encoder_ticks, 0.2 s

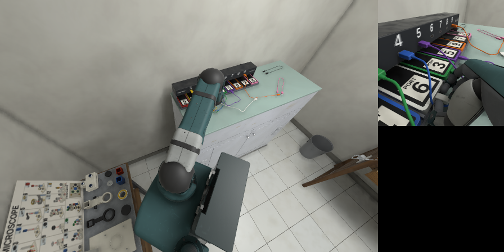R joints 88 62 87 -20 52, 118 -708 16, 49 -37 -79, -60 -80 0, 7, tips 17 31 106, 18 64 107, 7 43 70. Torso joints 863. Base. Head -66 55. Camera -31 107 784, 23 -52 -82, -91 -41 0
3052,2751,3036,1825,2639,7,17,31,106,18,64,107,7,43,70,863,0,0,2048,1298,2673

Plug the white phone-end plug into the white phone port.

3053,2752,3035,1825,2637,15,18,25,107,18,67,107,7,43,75,863,0,0,2048,1298,2673
